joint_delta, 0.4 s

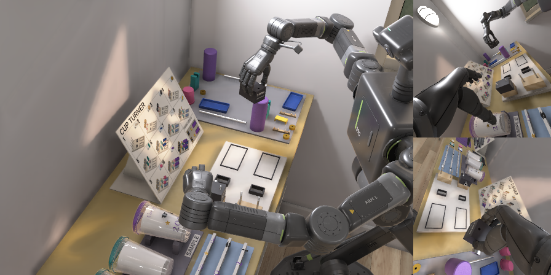R joints 94 92 -76 125 102 -67 -5, 355 -329 1055, -1 0 -100, 78 63 -1, 46, tips 15 15 124, 20 76 125, 4 76 126, -13 76 122, -27 72 109. L joints 83 33 -65 46 134 -91 -83, 570 178 1045, -3 -45 -89, 11 89 -45, 96, tips 15 12 123, 21 -106 124, 4 -106 125, -13 -107 122, -28 -104 102. Torso joints 296. Base. Camera 669 1136 2029, -8 -77 -63, -100 6 6

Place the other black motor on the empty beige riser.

R514347456555413539643485t501542485i500476494m500487497r500494499l500499500 B500500500
